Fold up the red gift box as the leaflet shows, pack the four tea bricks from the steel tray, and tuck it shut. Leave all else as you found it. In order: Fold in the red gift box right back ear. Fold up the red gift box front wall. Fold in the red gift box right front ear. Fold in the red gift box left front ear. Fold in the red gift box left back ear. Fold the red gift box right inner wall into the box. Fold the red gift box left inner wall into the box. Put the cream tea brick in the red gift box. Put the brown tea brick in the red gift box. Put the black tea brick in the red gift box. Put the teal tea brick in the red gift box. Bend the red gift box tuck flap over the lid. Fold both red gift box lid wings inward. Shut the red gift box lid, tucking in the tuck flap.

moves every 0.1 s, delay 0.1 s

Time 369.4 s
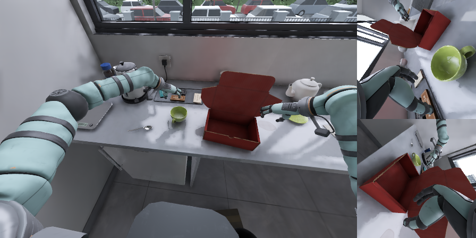C549 R600593335519593533415499552043t512511605i518567606m503568605e622589249 L493604385506592539401509495065t513500605i518422605m503422605e424554312 E508542

R499498499 B501502496
B505507485
B510514469
B515520454
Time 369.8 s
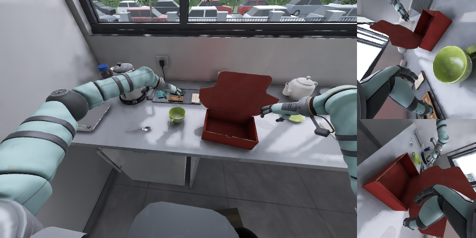C548 R600593335519593533415499552043t512511605i518567606m503568605e621589250 L493603386506592539401509495065t513500605i518422605m503422605e423554313 E508542

B518525443
B521528436
B522529433
B522528434
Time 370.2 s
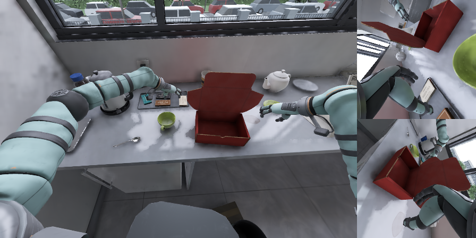C549 R600593335519593533415499552043t512511605i518567606m503568605e622589249 L494604386506592539401509494065t513500605i518422605m503422605e424554312 E508542

B520526440
B516522450
B512517463
B507510478
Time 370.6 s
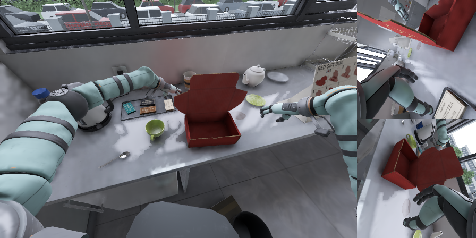C549 R600593334519593532415499552043t512511605i518567606m503568605e622589248 L494604385506592539401509494065t513500605i518422605m503422605e424554311 E508542

hold
R502498497500500500500
hold
hold
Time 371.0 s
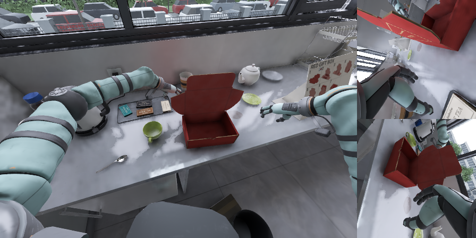C549 R600593335519593533415499552043t512511605i518567606m503568605e622588249 L493603385506592539401509495065t513500605i518422605m503422605e423554312 E508542

hold
hold
hold
hold
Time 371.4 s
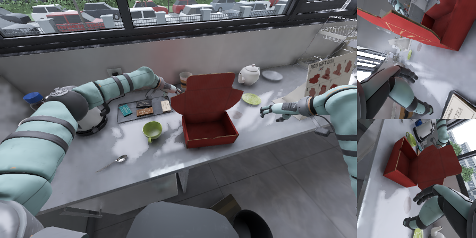C549 R600593335519593532415500552043t512511605i518567606m503568605e622588249 L493604385506592539401509494065t513500605i518422605m503422605e424554311 E508542

hold
L492503504499497501500
L484509510498494503500
L482511512498494504500
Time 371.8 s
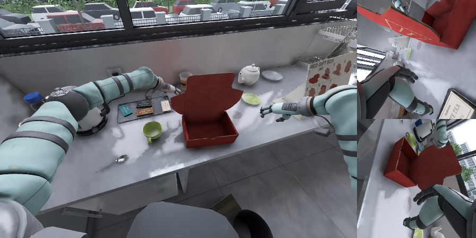C549 R600593335519593532415499552043t512511605i518567606m503568605e622588249 L490606388502593538401506490065t513500605i518422605m503422605e424555312 E508542

L482510512498494503500
L483509511497493503500
L485508509498494503500
L490505505499496502500
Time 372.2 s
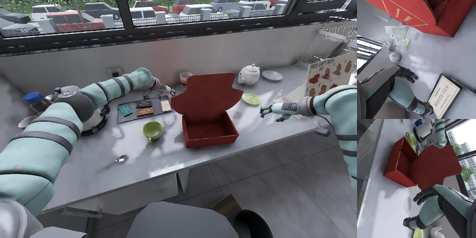C549 R600593335519593532415499552043t512511605i518567606m503568605e622588249 L483611393495594534402501481065t513500605i518422605m503422605e428557313 E508542

L495501501
hold
hold
L498508499500499501500t500503500i500497500m500497500
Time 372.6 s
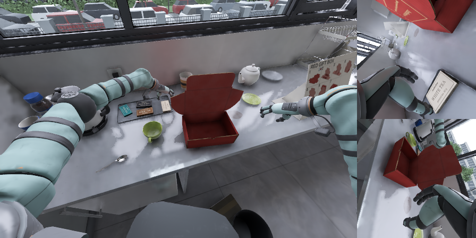C549 R600593335519593532415499552043t512511605i518567606m503568605e622588249 L481612394493594533402501479065t513500605i518422605m503422605e428557313 E508542

L497517499500498501500
L497520498501498500500m500497500
L497519498501498500500
L498512498
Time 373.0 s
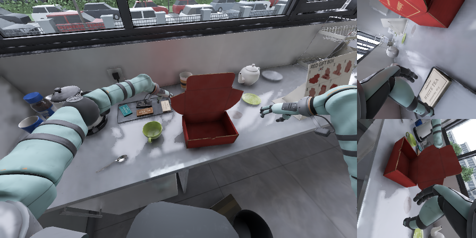C549 R600593335519593532415499552043t512511605i518567606m503568605e622588249 L480621394492594534403500476071t512503605i518419605m503419605e429562312 E508542

hold
L499499498
hold
hold
L500502499
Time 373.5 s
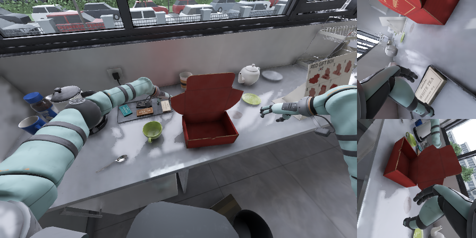C549 R600593335519593532415499552043t512511605i518567606m503568605e622588249 L480622394491594534403500476071t512503605i518419605m503419605e429562312 E508542

L500507499t500498500i500502500m500502500
L500508498t500496501i500503501
L499507498500499500500t500499500i500502500
L498503498t500499500
